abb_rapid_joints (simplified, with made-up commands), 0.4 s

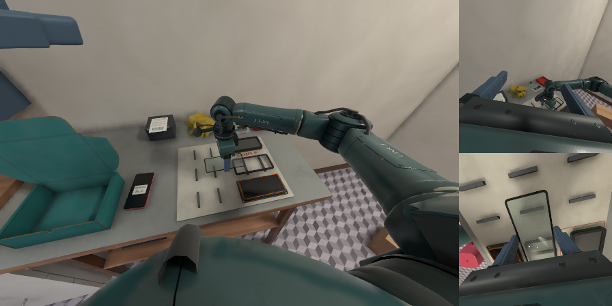R joints 77 26 -82 88 -102 91 -29, 491 -89 65, 0 1 -100, 100 0 0, 71. L joints 77 57 -17 143 -103 74 35, 354 135 482, 78 -62 -14, -63 -75 -20, 110. Torso joints 408. Base. Head -13 45. Camera 109 -19 489, 69 -16 -70, -23 -97 0
T_ROB_R: MoveAbsJ [76.5,25.6,-82.1,88.2,-102.0,91.1,-28.6], v10, fine, tool0;
T_ROB_R: g_MoveTo 70.7;
T_ROB_L: MoveAbsJ [76.5,57.0,-17.1,143.3,-103.1,74.2,34.6], v10, fine, tool0;
T_ROB_L: g_MoveTo 110.0;
Set_torso [408.4];
Set_base [0.0,0.0,0.0];
Set_head [-13.1,44.7];

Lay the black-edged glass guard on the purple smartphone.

T_ROB_R: MoveAbsJ [73.1,43.7,-81.9,110.0,-102.1,90.8,-24.3], v300, fine, tool0;
T_ROB_R: g_MoveTo 68.6;
T_ROB_L: MoveAbsJ [76.6,57.0,-17.1,143.4,-103.2,74.3,34.6], v10, fine, tool0;
Set_base [-0.1,0.0,0.0];
